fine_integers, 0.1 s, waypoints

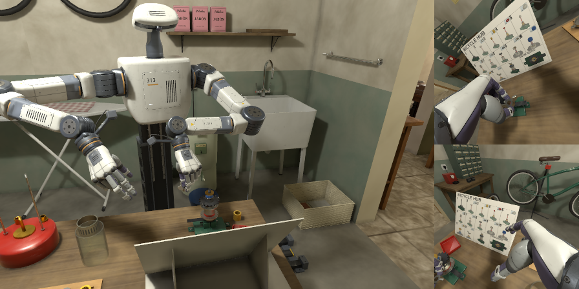R 524 -237 1049, 9 56 -82, 99 -17 0, 96, tips 15 -11 124, 24 102 126, 6 105 125, -10 40 66, -21 39 59. L 451 -35 938, 0 0 -100, -100 -5 0, 7, tips 15 -31 124, 15 -61 125, 6 -45 64, -10 -42 58, -22 -41 52. Base. Camera 1230 -329 1470, -81 44 -40, 47 88 1
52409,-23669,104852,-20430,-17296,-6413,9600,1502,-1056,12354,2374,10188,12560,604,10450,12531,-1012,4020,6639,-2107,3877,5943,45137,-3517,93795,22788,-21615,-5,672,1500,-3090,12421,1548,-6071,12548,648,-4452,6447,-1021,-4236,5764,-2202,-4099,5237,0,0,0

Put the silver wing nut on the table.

52448,-23501,104918,-20452,-17305,-6360,9600,1507,-975,12350,2390,10335,12486,606,10481,12533,-1018,4056,6596,-2074,3878,5945,43561,-5673,86060,22398,-22050,-29,0,1584,-3958,12211,1743,-5123,12248,643,-4502,6465,-1033,-4246,5769,-2174,-4086,5252,-15,-64,-3
